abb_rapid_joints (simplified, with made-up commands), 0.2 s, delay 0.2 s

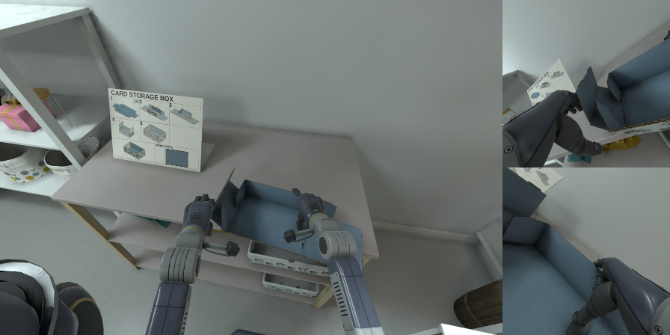R joints 21 3 -34 94 9 -33 -4, 539 -72 838, 41 19 -89, 87 22 44, 81, tips 15 -18 119, 15 114 120, 6 43 74, -10 41 66, -21 39 59. L joints 32 -26 -29 121 -18 -36 6, 429 200 881, 42 7 -91, -89 -17 -42, 75, tips 15 -3 125, 21 -92 126, 4 -94 125, -13 -95 121, -27 -96 107. Torso joints 600. Base. Camera 107 14 1464, 69 12 -71, 17 -99 0
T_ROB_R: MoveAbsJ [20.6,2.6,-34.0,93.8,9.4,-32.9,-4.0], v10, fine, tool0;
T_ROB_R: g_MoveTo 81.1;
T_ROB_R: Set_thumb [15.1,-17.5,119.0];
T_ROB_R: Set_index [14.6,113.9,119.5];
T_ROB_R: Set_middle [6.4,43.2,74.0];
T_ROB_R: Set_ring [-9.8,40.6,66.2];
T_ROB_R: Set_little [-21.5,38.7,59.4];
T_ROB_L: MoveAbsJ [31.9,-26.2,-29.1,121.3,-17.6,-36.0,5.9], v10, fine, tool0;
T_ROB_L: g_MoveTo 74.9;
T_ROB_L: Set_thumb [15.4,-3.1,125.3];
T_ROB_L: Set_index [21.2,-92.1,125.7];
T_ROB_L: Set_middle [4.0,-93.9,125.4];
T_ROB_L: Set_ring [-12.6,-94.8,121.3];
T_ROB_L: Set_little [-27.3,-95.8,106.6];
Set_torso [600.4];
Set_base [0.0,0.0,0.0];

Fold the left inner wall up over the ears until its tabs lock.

T_ROB_R: MoveAbsJ [20.6,3.0,-34.0,91.5,11.0,-33.3,-5.4], v80, fine, tool0;
T_ROB_R: g_MoveTo 65.6;
T_ROB_R: Set_thumb [15.1,-15.5,120.0];
T_ROB_R: Set_index [15.9,91.4,126.8];
T_ROB_R: Set_middle [6.3,45.0,75.1];
T_ROB_R: Set_ring [-9.8,42.2,67.6];
T_ROB_R: Set_little [-20.9,39.4,58.6];
T_ROB_L: MoveAbsJ [31.8,-26.3,-39.3,120.6,-35.0,-39.3,21.0], v300, fine, tool0;
T_ROB_L: g_MoveTo 80.1;
T_ROB_L: Set_thumb [15.4,0.9,124.3];
T_ROB_L: Set_index [20.8,-95.1,125.6];
T_ROB_L: Set_middle [4.0,-94.9,125.4];
T_ROB_L: Set_ring [-12.7,-94.4,121.3];
T_ROB_L: Set_little [-27.5,-96.0,107.5];
